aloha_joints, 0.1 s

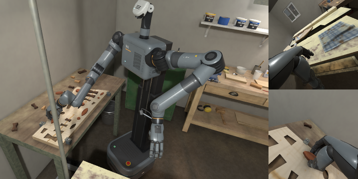R joints 35 12 -44 63 -5 -81 94, 652 -146 885, 2 -2 -100, 67 -74 3, 23, tips 16 26 124, 25 66 124, 6 65 125, -14 43 56. L joints 62 120 -103 134 -147 53 -67, 322 456 984, 1 0 -100, -60 -80 0, 96, tips 17 13 122, 29 -106 123, 6 -107 125, -18 -107 121. Torso joints 795. Base. Camera 832 809 1725, -57 -62 -54, -77 63 11
[1.077, 2.088, -1.796, 2.334, -2.563, 0.917, -1.169, 1.00, 0.017, 0.013, 0.122, 0.029, -0.106, 0.123, 0.006, -0.107, 0.125, -0.018, -0.107, 0.121, 0.617, 0.217, -0.773, 1.091, -0.092, -1.421, 1.644, 0.24, 0.016, 0.026, 0.124, 0.025, 0.066, 0.124, 0.006, 0.065, 0.125, -0.014, 0.043, 0.056, 0.795, 0.000, 0.000, 0.000]

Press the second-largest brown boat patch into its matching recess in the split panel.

[1.077, 2.088, -1.796, 2.334, -2.563, 0.917, -1.168, 1.00, 0.017, 0.013, 0.122, 0.029, -0.106, 0.123, 0.006, -0.107, 0.125, -0.018, -0.107, 0.121, 0.616, 0.218, -0.772, 1.092, -0.092, -1.421, 1.643, 0.27, 0.016, 0.025, 0.124, 0.025, 0.068, 0.124, 0.006, 0.068, 0.125, -0.014, 0.043, 0.056, 0.795, 0.000, 0.000, 0.000]
